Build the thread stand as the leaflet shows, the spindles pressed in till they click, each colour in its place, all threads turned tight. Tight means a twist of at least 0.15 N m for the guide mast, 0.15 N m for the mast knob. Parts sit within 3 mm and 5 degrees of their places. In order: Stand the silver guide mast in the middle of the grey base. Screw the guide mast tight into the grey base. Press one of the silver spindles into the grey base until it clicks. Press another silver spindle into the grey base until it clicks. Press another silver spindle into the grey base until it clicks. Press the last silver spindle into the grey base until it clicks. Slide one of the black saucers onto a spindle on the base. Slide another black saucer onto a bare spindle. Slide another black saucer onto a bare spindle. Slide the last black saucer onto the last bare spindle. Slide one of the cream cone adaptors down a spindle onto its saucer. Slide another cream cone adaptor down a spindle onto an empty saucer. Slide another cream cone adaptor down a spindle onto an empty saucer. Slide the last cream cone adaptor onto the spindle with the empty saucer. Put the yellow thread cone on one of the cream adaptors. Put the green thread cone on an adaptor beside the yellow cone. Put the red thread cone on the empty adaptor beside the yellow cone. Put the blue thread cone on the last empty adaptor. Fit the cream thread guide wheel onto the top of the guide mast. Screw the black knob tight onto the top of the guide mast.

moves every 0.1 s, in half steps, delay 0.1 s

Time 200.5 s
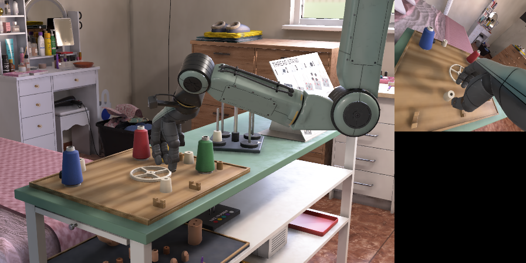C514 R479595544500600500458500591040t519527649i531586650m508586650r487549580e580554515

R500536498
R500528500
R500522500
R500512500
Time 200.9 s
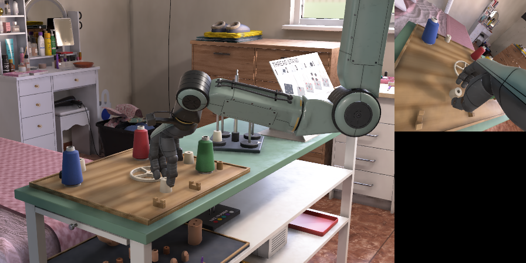C514 R478603544500600500458500591040t519527649i531586650m508586650r487549580e581554515

hold
hold
R502500500t500503500i500497500m500497500
R502502500t500506500i500493500m500494500
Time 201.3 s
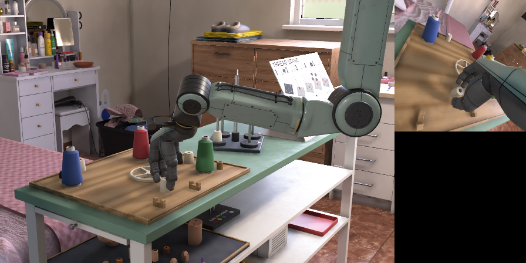C514 R479604544500600500458500591039t519527649i531585650m508585650r487549580e582554515

Rt500506500
Rt500506500i500493500m500494500
Rt500505500i500493500m500494500
Rt500505500i500493500m500494500
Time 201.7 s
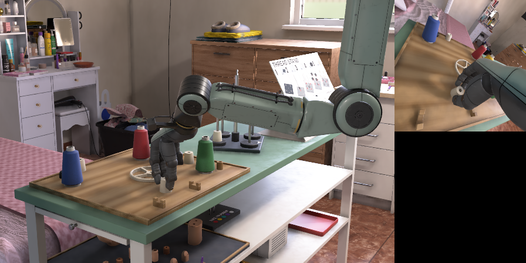C514 R479604544500600500458500591023t520534649i531576651m508577650r487549580e582554515

Rt500505500i500493500m500494500
Rt500501499i500497499m500499499
Rt500506498i499497498m500498498r500500499
Rt501510497i499496498m500497498r500500497
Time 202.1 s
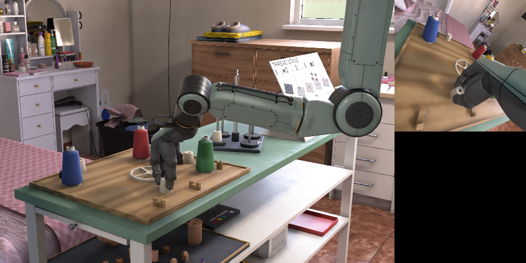C514 R479604544500600500458500591020t519535649i531573650m508575650r487549579e582554515

Rt501513497i499495498m500495498r500500496
hold
Ri499494498r500500497
Rt502511497r500500497
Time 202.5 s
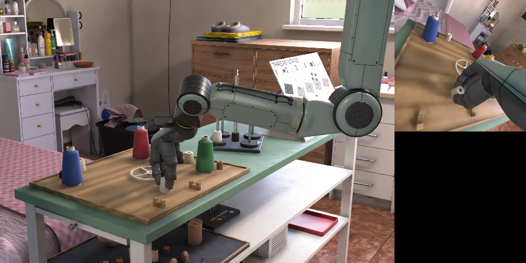C514 R479604544500600500458500591018t519536649i531573650m509575650r487549575e582554515

Rr500500497
Rr500501497
R500498500
R500480500r500501497
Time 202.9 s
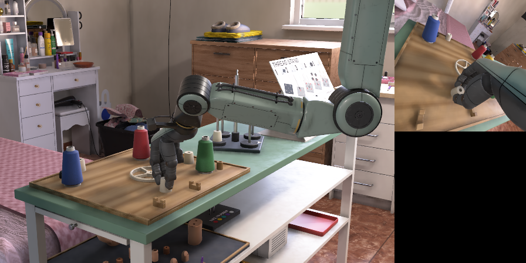C514 R479604544500600500458500591018t519537649i531573650m509575650r487550571e582554515

R500462502
R502452516500504500500r500501497
R504448536502510500500
R507448560502516500500
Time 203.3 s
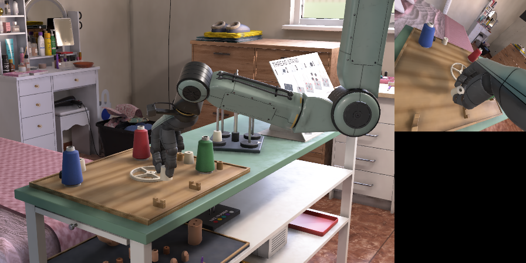C514 R479594548499600501461499592018t519537649i531573650m509575650r487551568e580554515

R511454578502522500500
R515460588502526500500
R517464594502526498500
R515468598502526498500
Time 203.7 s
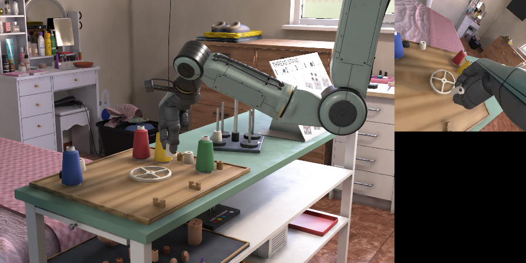C514 R482584567499600501478499598018t519537649i531573650m509575650r487551568e573553517

R517472598502526498500
R519472598502526498500
R517472600502528498500
R519474600502528498500
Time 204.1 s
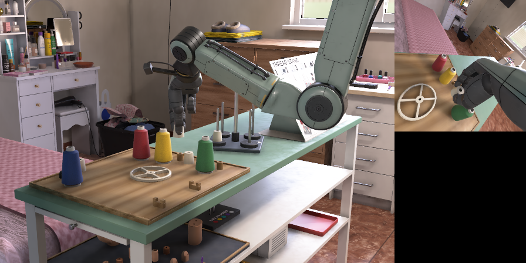C514 R486578589501600501499499600018t519537649i531573650m509575650r487551568e564551524

R519474598502526498500
R519474598502526498500
R521474600504526500500
R521476600504524500500
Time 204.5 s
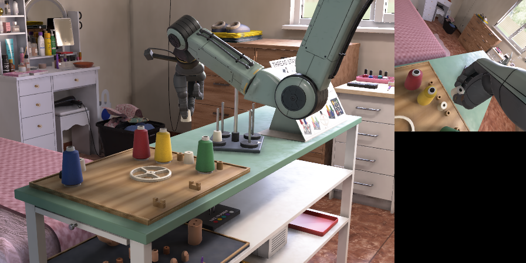C514 R491572611501600501519498598018t519537649i531573650m509575650r487551568e555547535

R523476598502524498500
R523474598502526498500
R523474598502526500500
R525474598502524500500
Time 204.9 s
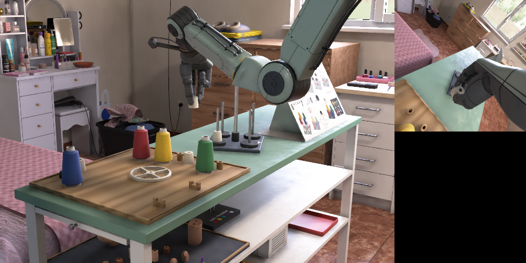C514 R496567633502600501537498593018t519537649i531573650m509575650r487551568e547541548

R527476598502524500500
R531478596502526500500
R535478596502526502500
R539482589502526502500
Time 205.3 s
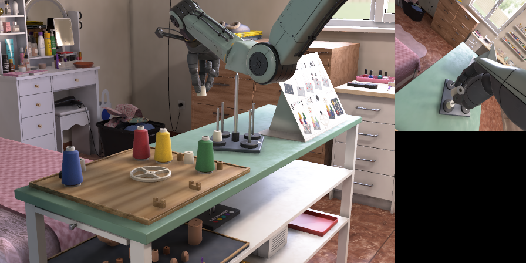C514 R503562655502600501555498584018t519537649i531573650m509575650r487551568e542531564

R543488581502528502500
R549498567502528502500
R553508551502524502500
R548522531500520502500
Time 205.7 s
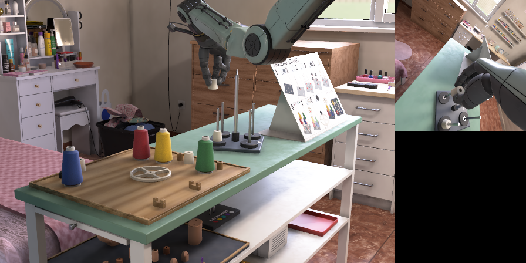C514 R514562670500600500571499571018t519537649i531573650m509575650r487551568e543523575

R536532516500516502500
R520538506
R506534500
R500520498
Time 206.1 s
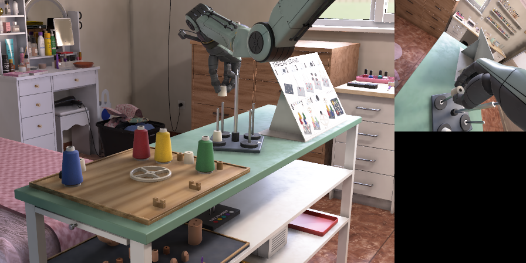C514 R519569672500600500575500566018t519537649i531573650m509575650r487551568e545523577

hold
hold
hold
R500502500498502498500
R500504500
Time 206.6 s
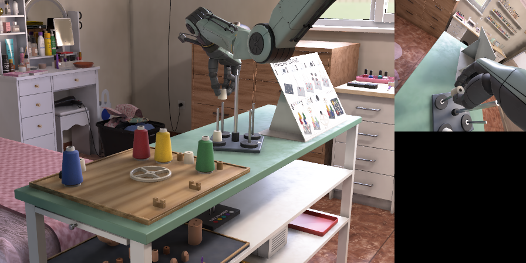C514 R519570672500600500576500565018t519537649i531573650m509575650r487551568e545522577

R500504498498500498500
R502506496
R502506498498500500500
R502506500
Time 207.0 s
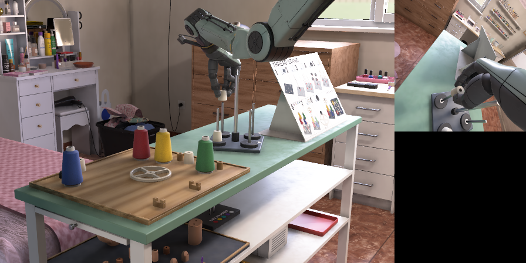C514 R520571672501600498576500565018t519537649i531573650m509575650r487551568e545522577

R500506502
R500508500
R500508498
R500508498
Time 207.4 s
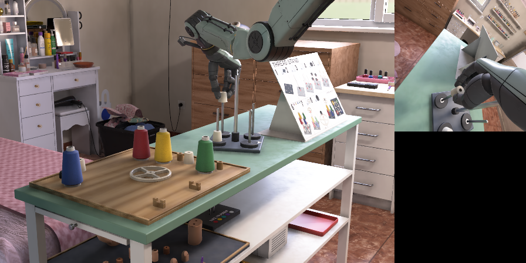C514 R520573672501600498576501565018t519537649i531573650m509575650r487551568e545522577

hold
hold
hold
R500516500
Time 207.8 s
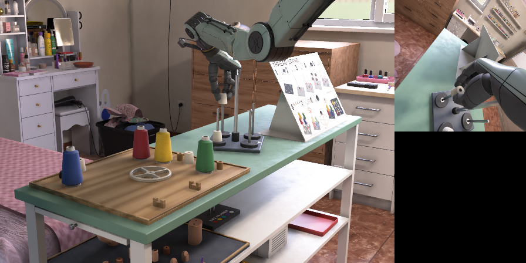C514 R520574672501600498576501565018t519537649i531573650m509575650r487551568e545522577

R500536500
R500550500
R500556500
R500560500
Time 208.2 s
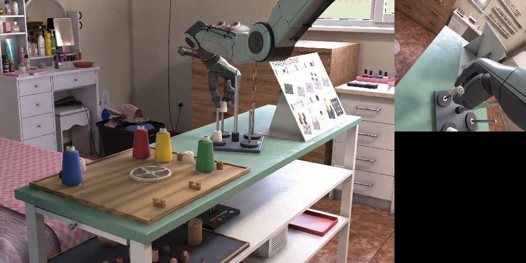C514 R520584672501600498576501565018t519536649i531573650m509575650r487551568e545522577

R500558500
R500552500
R500544500
R500532500
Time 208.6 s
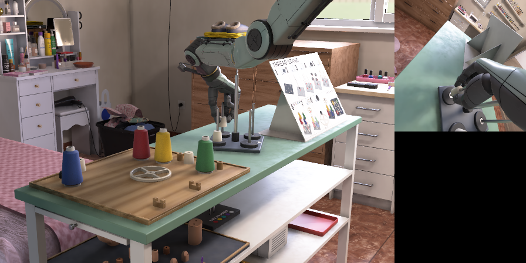C514 R520596672501600498576501565018t519536649i531573650m509575650r487551568e544520579

R500520500
R500510500
Rt503511497m499495498r500501499
hold
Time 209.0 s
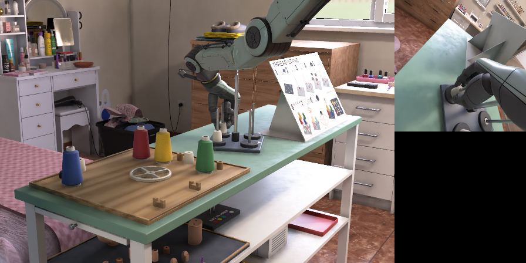C514 R520599672501600498576501565018t520536649i531573650m508574650r486551567e543519579

hold
R500502500t501506499i500497499m500498499
Rt499500500i500499500m501500500r500499501
R500502502t500499500i500501500m500501500
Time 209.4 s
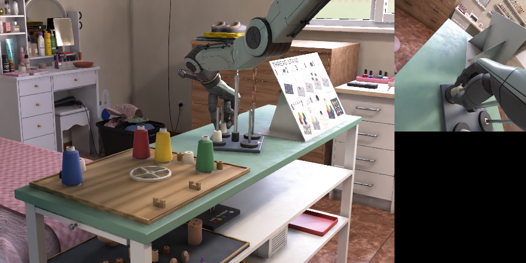C514 R520599672501600498576501565019t520536649i531574650m508575650r487551567e543519579

Rm500501500
R500500500t501500500i500501500m500501500
Rt500499500i500502500m500502500
Rt500495500i500505500m500505500
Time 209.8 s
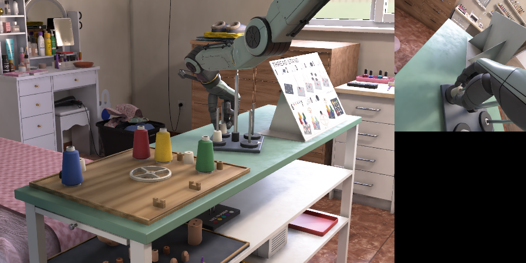C514 R520599672501600498576501565023t520534649i531575650m508576650r487551568e543519579

Rt500492500i500509500m500508500r500499505
Ri500509500m500508500r500497507
Rr500497508
Rr500499507
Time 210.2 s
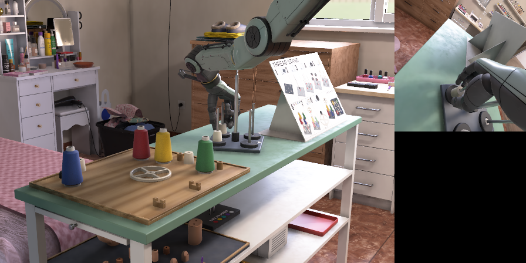C514 R520599672501600498576501565040t520527649i531585650m508585650r487548576e543519579

R500494500
R500472500
R498448502
R492432514502498498500r500500501
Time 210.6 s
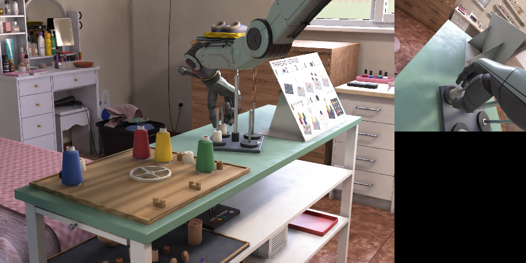C514 R520593672501600498576501565040t520526649i531585650m508586650r487548579e544521578

R484422526504496498500
R476412526506494496500
R470408512506492494500
R464422476506490494500
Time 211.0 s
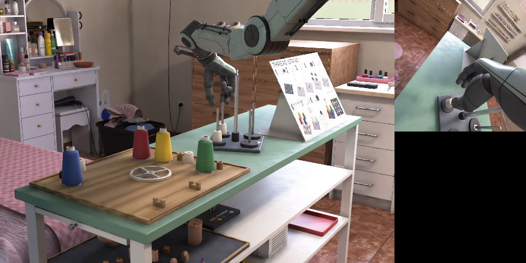C514 R515574677504600503573496568040t520526649i531586650m508586650r487548580e541518579

R457442443504488496500
R457468417502488496500
R461488405500488498500
R467504398498488500500
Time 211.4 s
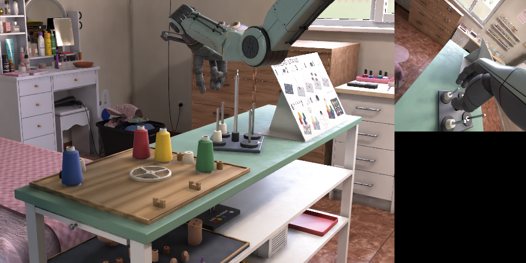C514 R505565658505600506565492576040t520526649i531586650m508586650r487548580e540528567

R473512396498488500500
R479518396496488500500
R485520394496490500500
R487522394496490502500
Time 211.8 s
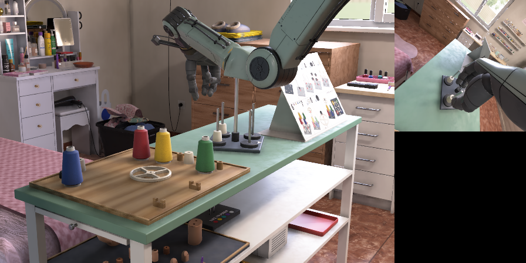C514 R501568638504600506559493580040t520526649i531586650m508586650r487548580e544538551

R487526396496488502500
R489530398496488502500
R491532402494488502500
R491534412494488502500
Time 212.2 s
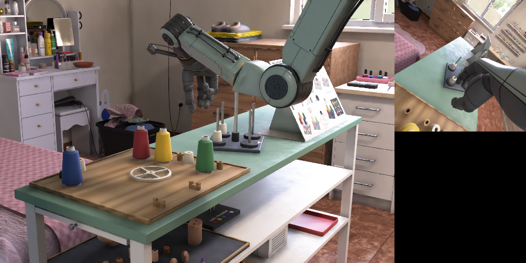C514 R498574615502600504551496586040t520526649i531586650m508586650r487548580e551546538

R491536424496490502500
R491538440496492502500
R491540456494492502500
R494540474
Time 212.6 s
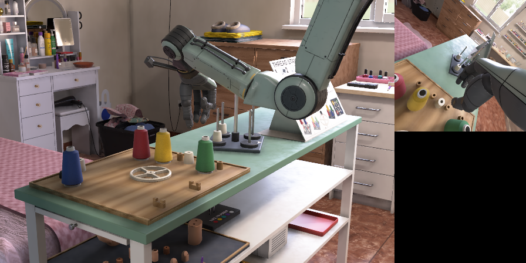C514 R496583600500600501545499589040t520526649i531586650m508586650r487548580e557549530

R494536490
R496522498
hold
hold
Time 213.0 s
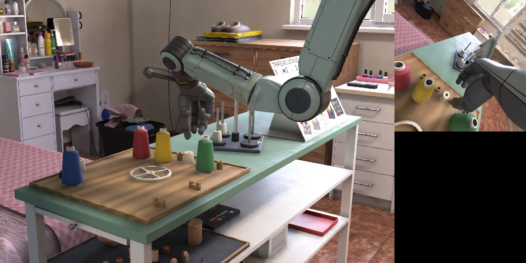C514 R495587600500600501545500589040t520526649i531586650m508586650r487548580e558549529

hold
R494518502500498500500
R486538506
R484546508
R488546506
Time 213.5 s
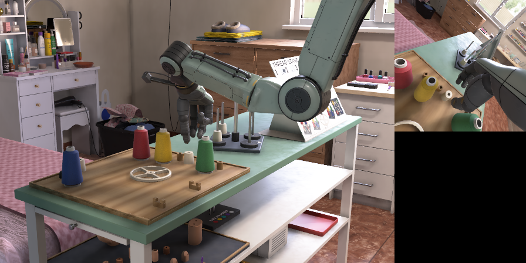C514 R493592601500600500544500590040t520526649i531586650m508586650r487548580e557549530

R494542502
R500536500
R502528500
R500522500
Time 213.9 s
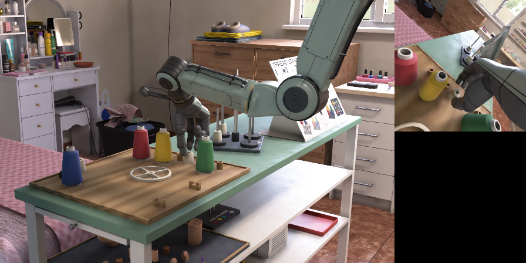C514 R492601601500600500544500590040t520526649i531586650m508586650r487548580e557549530

R500512500
R500502500
hold
hold
R500502500t500504500i500496500m500497500
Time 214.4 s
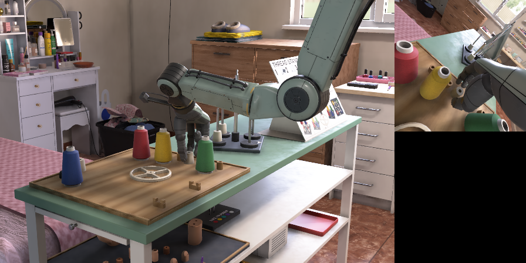C514 R492603601500600501544500590040t520526649i531586650m508586650r487548580e558549530

R500504500t500506500i500495500m500495500
Ri500495500m500495500
Rt500505500i500495500m500495500
Rt500505500i500495500m500495500
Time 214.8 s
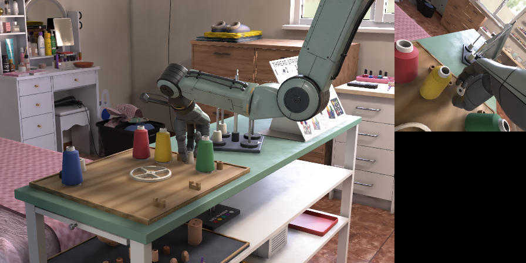C514 R492604601500600501544500590030t520532649i531580650m508581650r487548580e558549530

Rt500505500i500494500m500495500
Rt500505500i500494500m500495500
Rt500505500i499494500m500495500
Rt500502499i499499499m500499499
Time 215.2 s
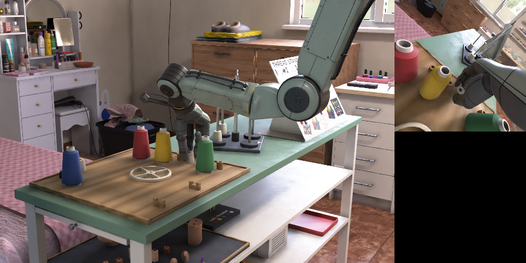C514 R492604601500600501544500590020t520536649i531574650m508576650r487548580e558549530

Rt500506498i499498499m500498499r500500498
Rt501511497i499497498m500497498r500500496
Rt501511497i499495499m499496498
Rm499495498r500500496
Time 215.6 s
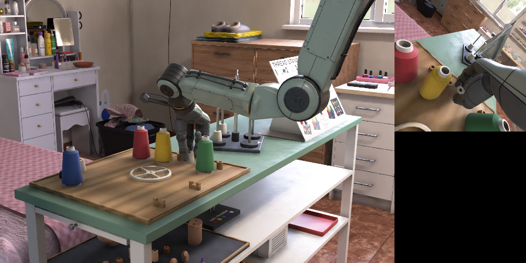C514 R492604601500600501544500590019t520537649i531574650m508575650r487548577e558549530

Rr500500497
Ri499494498r500500497
Rr500501497
R500498502
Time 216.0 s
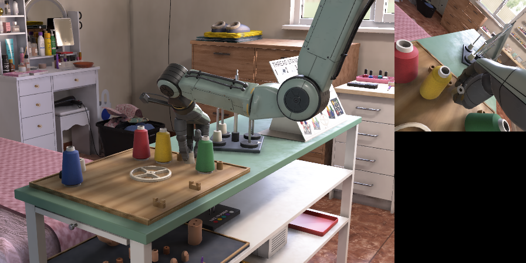C514 R492604601500600501544500590018t520537648i530574650m508575650r487548573e558549530

R500482500r500501497
R502462502
R510450508r500501497
R520444518500498500500
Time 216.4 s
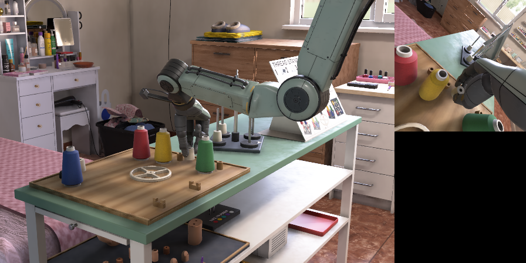C514 R493598602500600501544499590018t520537648i530574650m508575650r487549570e558549530

R536442530502496500500
R551440539502496500500i500495499r500502499
R559442545500494500500
R565446549500494500500
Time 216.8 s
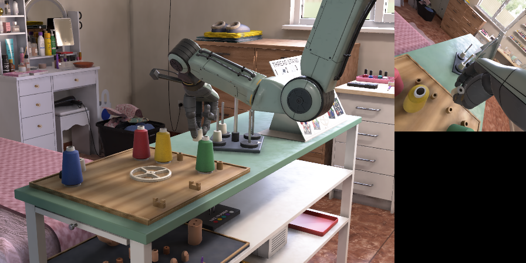C514 R502585609499600501541499591018t520537648i531574650m508575650r487551568e562550531

R569448551500494498500
R569450551500494498500
R569452553502492500500
R571456553502492500500
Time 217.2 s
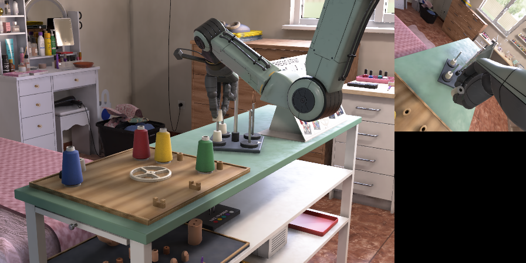C514 R517573621499600501536500593018t520537648i531574650m508575650r487552567e566550534

R571460553502492498500
R567466551502492498500
R559476549500494500500
R551486547500494500500
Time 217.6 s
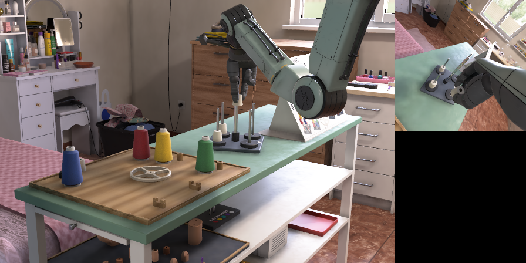C514 R532565632499600501530499595018t520537648i531574650m508575650r487552567e569550539

R541500541500494498500
R528516534500494498500
R514526518
R504528506
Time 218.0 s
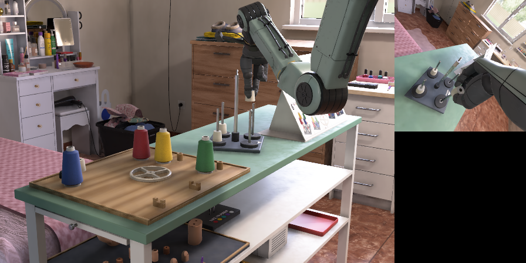C514 R540567641500600500526500597018t520537648i531574650m508575650r486552567e571549542

R498520500
hold
hold
hold
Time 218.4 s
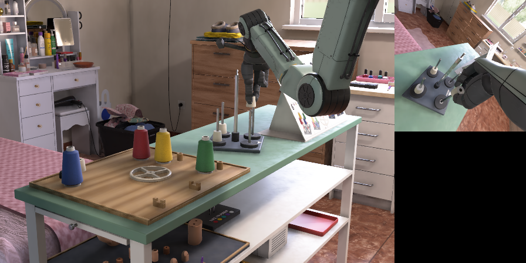C514 R540570641500600501526500597018t520537648i531574650m508575650r487552567e571550541

R500502498
R498504498
R498504498
R500506498502500500500
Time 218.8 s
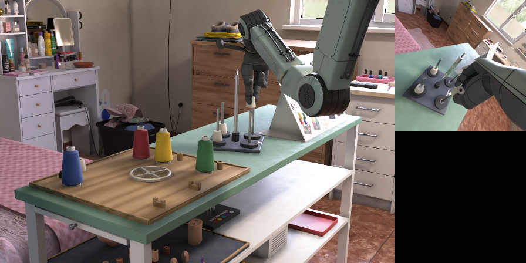C514 R540571641500600501526499597018t520537648i531574650m508575650r486552567e572550540

R500506498
R500506498
R500508500
R500508502
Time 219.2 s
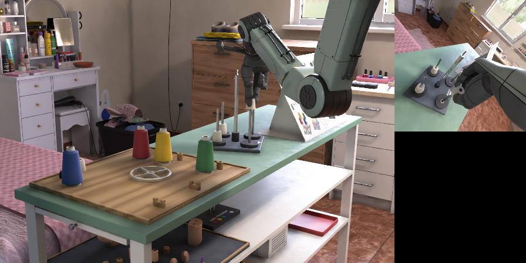C514 R540573641500600501526499597018t520537648i531574650m508575650r487552567e572550539

R500506502
R500506500
hold
hold
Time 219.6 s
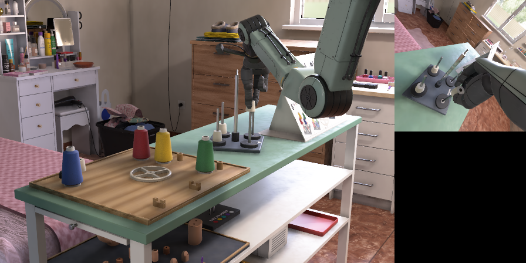C514 R540574641500600502526499597018t520537648i531574650m508575650r486552567e572550539

hold
R500518500
R500536500
R500550500
R500556500
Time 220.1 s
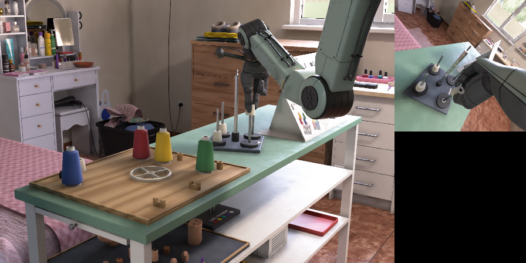C514 R540579641500600501526499597018t520537648i531574650m508575650r487552567e573551537

R500560500
R500560500
R500552500500500500500
R500544500
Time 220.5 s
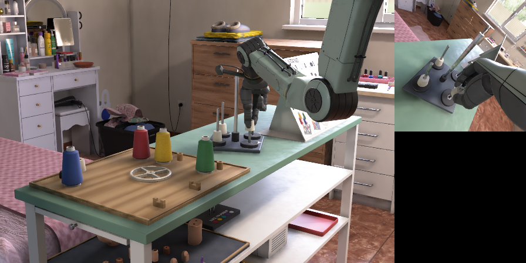C514 R540593641500600501526499597018t519537648i531573650m508575650r486552567e574551534

R500532500
R500522500
R500512500
hold
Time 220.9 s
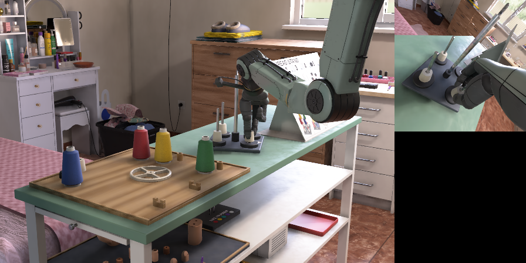C514 R540599641500600501526499597018t519537648i531573650m508575650r486552567e575552533

Rt500510498i499494498
hold
Rt500507498i499496498m500497499
R500500500t501503499i500499500m500499500
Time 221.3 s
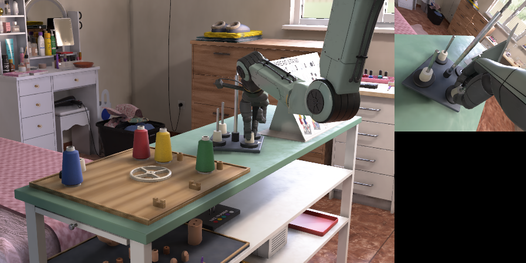C514 R540599641500600501526499597018t518537649i531573650m508575650r486552567e575552533

R500502500t501500500i500501501m500501500
Rt501500500i500501501
Rt501499500i500501500m500501500
Ri500501500m500501500
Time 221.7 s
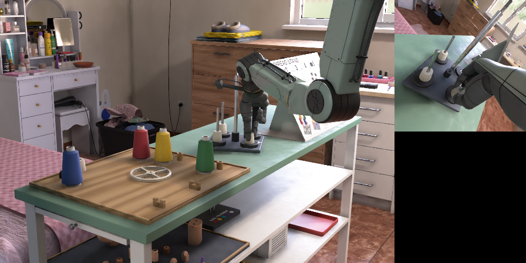C514 R540599641500600501526499597021t519535649i531574651m508576650r486552567e575552533

Rt500497500i500504500m500503500
Rt500494500i500508500m500506500r500498503
Rt500491500i500510499m500509500r500497507
Rt500494500m500506500r500497508
